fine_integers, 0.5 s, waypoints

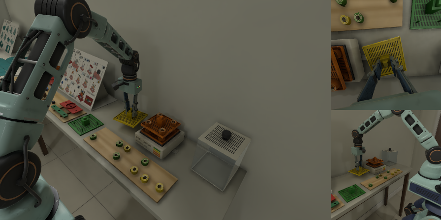R 557 205 888, 1 0 -100, -19 98 0, 29. Base. Camera 43 -376 1401, 69 49 -54, 62 -78 8
55669,20455,88828,-2955,31185,34,2889,0,0,0

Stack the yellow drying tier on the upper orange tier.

55955,11075,99774,-1232,31294,11,2131,-13,2,-1
